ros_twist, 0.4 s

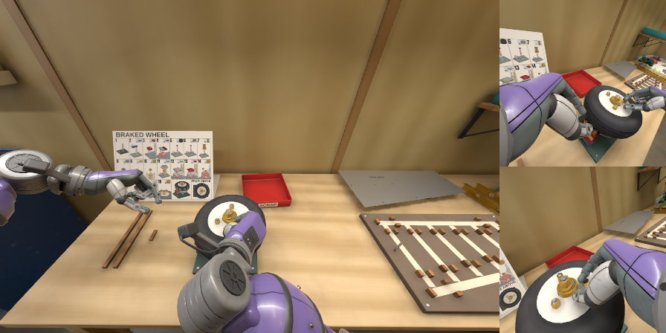R 438 39 995, 63 37 -68, 57 -82 9, 7, tips 15 29 124, 18 57 122, 6 44 71, -10 41 64. L 454 249 1046, -32 -68 -66, -90 43 0, 9, tips 15 -30 125, 15 -64 125, 6 -44 74, -10 -40 66. Base. Head 0 34. Camera 164 3 1358, 83 0 -56, 0 -100 0

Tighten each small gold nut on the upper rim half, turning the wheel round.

right_twist: {linear: {x: -0.001, y: 0.002, z: 0.005}, angular: {x: 0.00, y: 0.00, z: 0.00}}
right_gripper: {position: 0.016}
right_thumb: {thumb_x: 0.000, thumb_y: 0.002, thumb_z: 0.000}
right_index: {index_x: -0.003, index_y: -0.027, index_z: 0.001}
right_middle: {middle_x: -0.001, middle_y: -0.002, middle_z: 0.005}
right_ring: {ring_x: 0.000, ring_y: 0.000, ring_z: 0.000}
left_twist: {linear: {x: 0.000, y: 0.000, z: 0.000}, angular: {x: 0.00, y: 0.00, z: 0.00}}
left_gripper: {position: 0.009}
left_thumb: {thumb_x: 0.000, thumb_y: 0.000, thumb_z: 0.000}
left_index: {index_x: 0.000, index_y: 0.000, index_z: 0.000}
left_middle: {middle_x: 0.000, middle_y: 0.000, middle_z: 0.000}
left_ring: {ring_x: 0.000, ring_y: 0.000, ring_z: 0.000}
cmd_vel: {linear: {x: 0.000, y: 0.000}, angular: {z: 0.000}}
head: {pan: 0.00, tilt: 0.00}
